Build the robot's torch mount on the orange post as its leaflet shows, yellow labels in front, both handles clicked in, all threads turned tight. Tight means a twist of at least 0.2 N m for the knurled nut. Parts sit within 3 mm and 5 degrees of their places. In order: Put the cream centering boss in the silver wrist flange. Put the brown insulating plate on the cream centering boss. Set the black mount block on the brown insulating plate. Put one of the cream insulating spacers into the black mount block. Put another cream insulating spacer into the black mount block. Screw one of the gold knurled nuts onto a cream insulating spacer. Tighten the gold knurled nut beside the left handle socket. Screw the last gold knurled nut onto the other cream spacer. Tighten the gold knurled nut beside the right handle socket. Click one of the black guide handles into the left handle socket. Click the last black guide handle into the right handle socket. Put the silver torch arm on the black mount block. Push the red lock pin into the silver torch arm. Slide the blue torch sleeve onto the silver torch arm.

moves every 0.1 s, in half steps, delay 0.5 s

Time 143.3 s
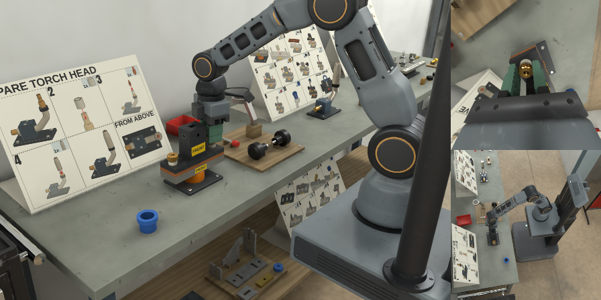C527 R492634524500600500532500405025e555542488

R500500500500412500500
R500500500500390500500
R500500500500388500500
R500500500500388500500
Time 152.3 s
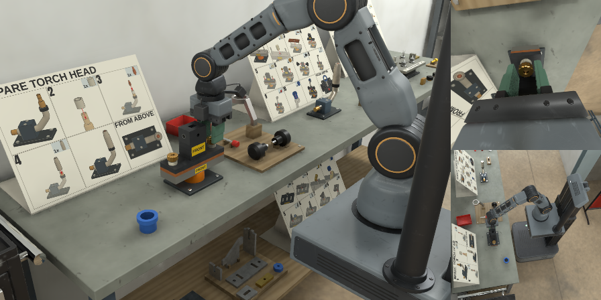C527 R491634524500600500580499439031e555543488

R568482518513504513500
R589492525517506517500
R597496528518506519500
R599506526517508520500
R595516525517508520500
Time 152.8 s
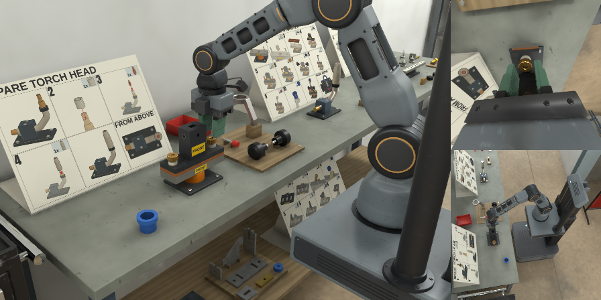C527 R494629525498600502579502439033e560540486

R575532525517506517500
R554542523514506514500
R527542519508504509500
R506532511504502504500
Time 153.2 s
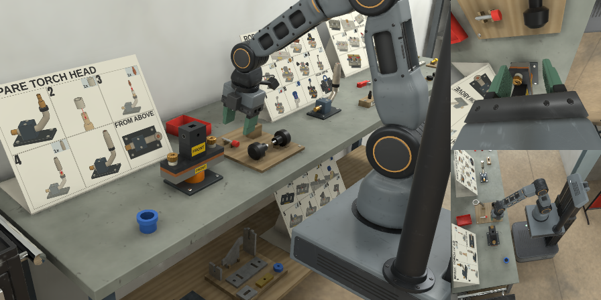C527 R514628531484598514574521437057e576533479

R497518506
hold
hold
R500500500
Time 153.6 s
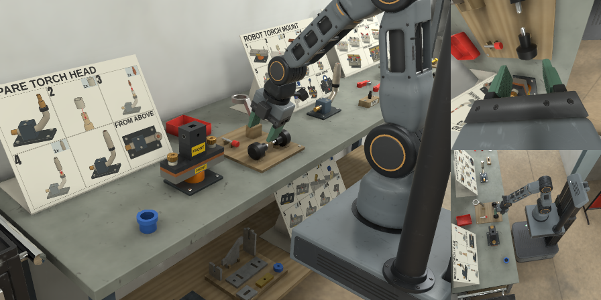C527 R526635535475594524569534436057e581532477

hold
hold
hold
R493516501
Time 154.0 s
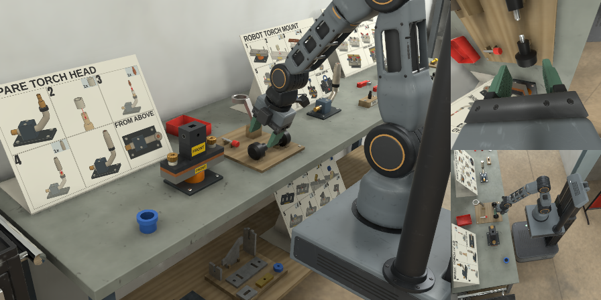C527 R526638536474593525568536436057e579533479

R487534504
R483548508499500501500
R483552511
R487544510
R490532507
R496514504
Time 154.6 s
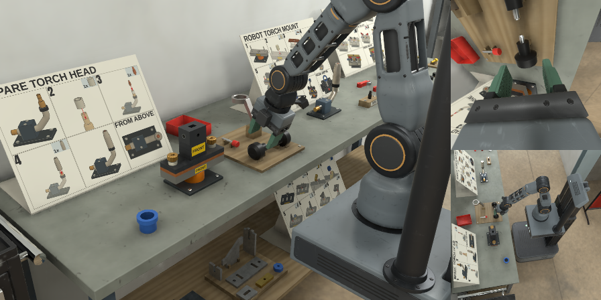C527 R524642537474593525568536436057e577533482

R499504501
hold
R500500500500500500460
R500500500500500500460
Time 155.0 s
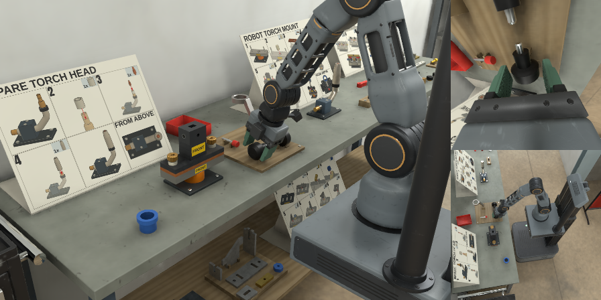C527 R522650539474593524568536436057e571536488

R500500500500500500460
hold
R500500500500500500460
R500500500500500500490
R500500500500500500490
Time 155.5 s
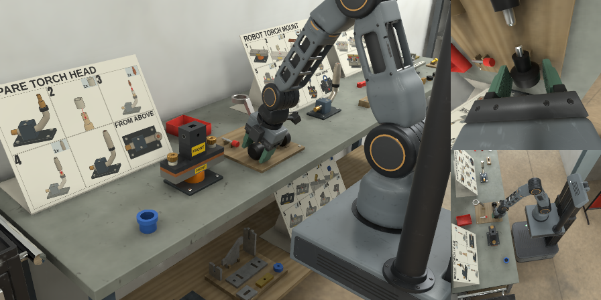C527 R521652539473593524568536436057e569537490

R500500500500500500490
hold
hold
hold
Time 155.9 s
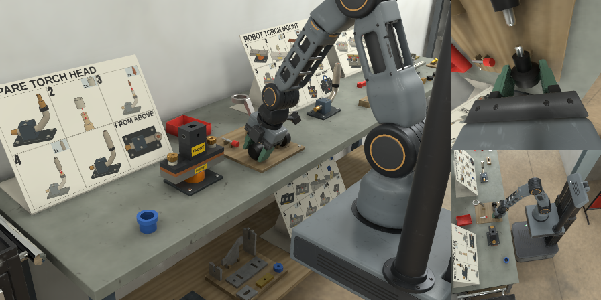C527 R521652539473593524568536436046e569537490

hold
R500478500
R500454503
R501428501
R500410500
R499396499
R496392499
R485396490
R466404477
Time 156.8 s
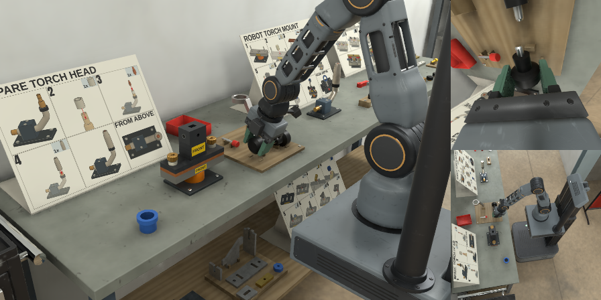C527 R521645539473593524568536436046e572536487

R444426460
R427450446
R416476437
R410492434
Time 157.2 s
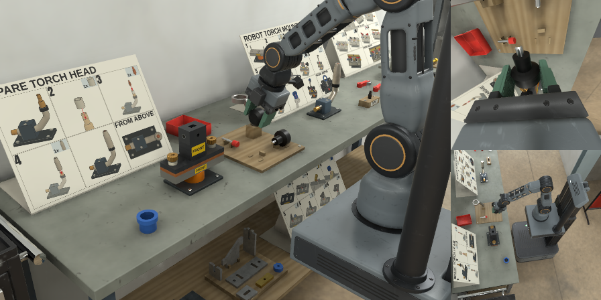C527 R521623539473593524568536436046e582532476

R410502434
R410502434
R410502434
R409502433
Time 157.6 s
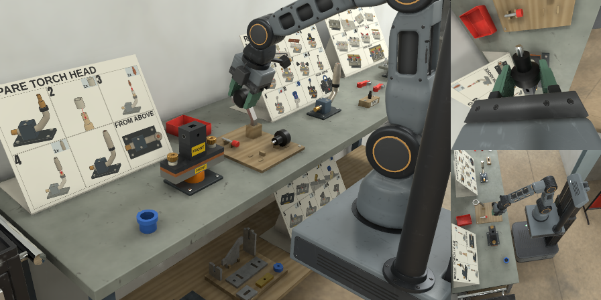C527 R506609527474593525568536436046e584531471

R409502433499498501500
R413506434
R420520438
R430540448
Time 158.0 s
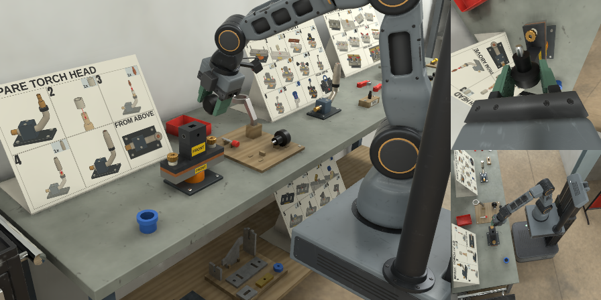C527 R490609515474593525568536436046e577532472

R459562473
R492572497
R510560510
R513540513
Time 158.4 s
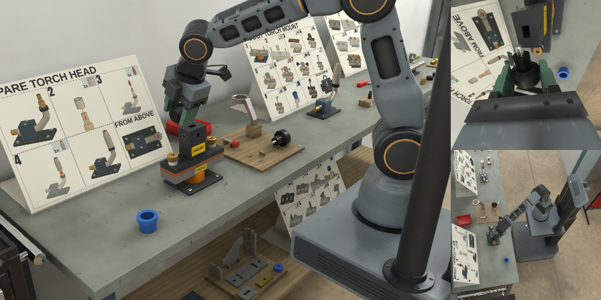C527 R469610499474593524568536436046e561537472

R508520509
hold
hold
hold
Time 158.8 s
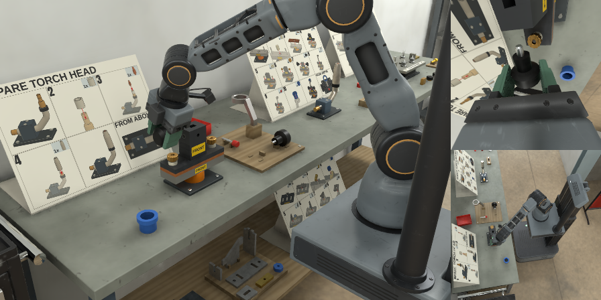C527 R465623496474593524568536436046e553540473

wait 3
R501500501
R504498504
R507498507
R507498507
R506500506
R506500506
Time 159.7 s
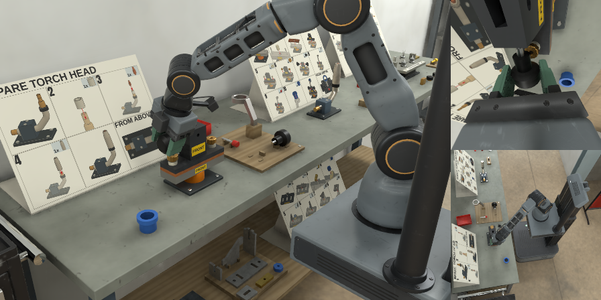C527 R466626498474593524568536436046e553540473

R507500507
R507500507
R506500506
R506500506
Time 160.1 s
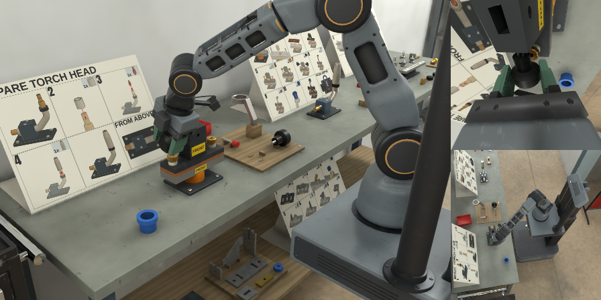C527 R467626499474593524568536436046e554540473

R506500506
R506500506
R506500506
R507500507
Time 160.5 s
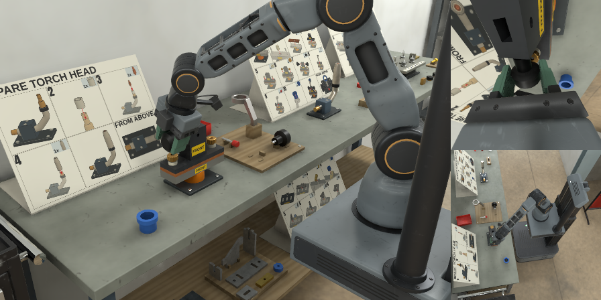C527 R468626500473593524568536436046e555540474

R508500509
R510500510
hold
R511500511
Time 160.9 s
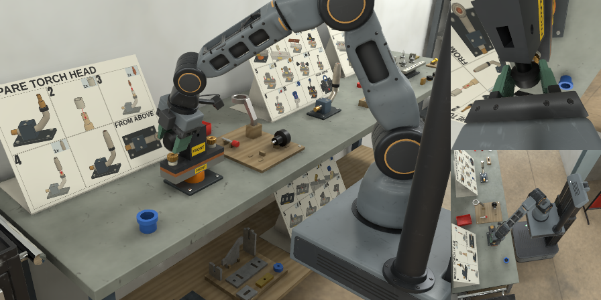C527 R469626501473593524568536437046e556539474

hold
R511500511500502500500
hold
hold
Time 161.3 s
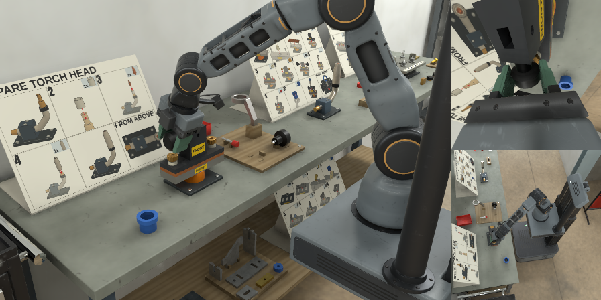C527 R469626501473593524568536436046e556539474

R508500509
R504500504
R501500501
R499500499
R499498499
R499498499
R499498499
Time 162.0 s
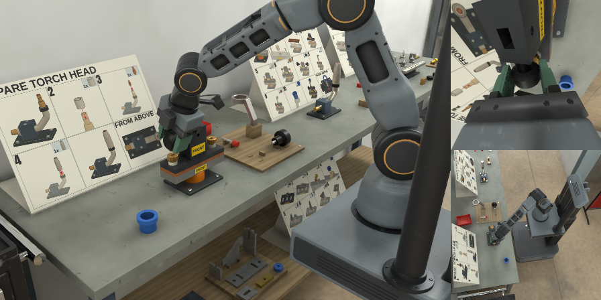C527 R469626501473593524568536436046e556539474

R497498497
hold
hold
R500500497
R501500499500500500511
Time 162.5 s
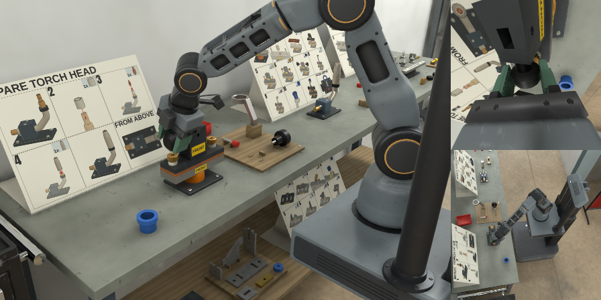C527 R469626501473593524568536436046e556539474

hold
hold
R501500499
hold
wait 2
